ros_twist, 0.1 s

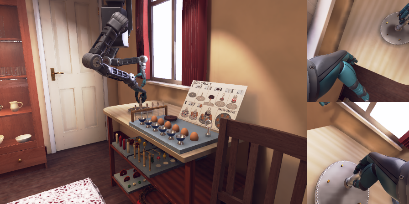R 172 -64 82, 0 1 -100, 90 43 0, 16, tips 13 27 123, 24 57 125, 6 58 125, -10 43 56. L 143 241 203, -70 11 -71, -71 5 70, 96, tips 15 12 123, 21 -106 124, 4 -106 125, -13 -107 122. Base. Camera 163 -1738 436, 6 98 -21, 100 -7 -1

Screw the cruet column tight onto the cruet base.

right_twist: {linear: {x: 0.003, y: 0.004, z: 0.000}, angular: {x: -0.02, y: -0.02, z: -0.12}}
right_gripper: {position: 0.001}
right_thumb: {thumb_x: 0.000, thumb_y: -0.016, thumb_z: 0.009}
right_index: {index_x: 0.000, index_y: 0.000, index_z: 0.000}
right_middle: {middle_x: 0.000, middle_y: 0.000, middle_z: 0.000}
right_ring: {ring_x: 0.000, ring_y: 0.000, ring_z: 0.000}
left_twist: {linear: {x: 0.000, y: 0.000, z: 0.000}, angular: {x: 0.00, y: 0.00, z: 0.00}}
left_gripper: {position: 0.096}
left_thumb: {thumb_x: 0.000, thumb_y: 0.000, thumb_z: 0.000}
left_index: {index_x: 0.000, index_y: 0.000, index_z: 0.000}
left_middle: {middle_x: 0.000, middle_y: 0.000, middle_z: 0.000}
left_ring: {ring_x: 0.000, ring_y: 0.000, ring_z: 0.000}
cmd_vel: {linear: {x: 0.000, y: 0.000}, angular: {z: 0.00}}
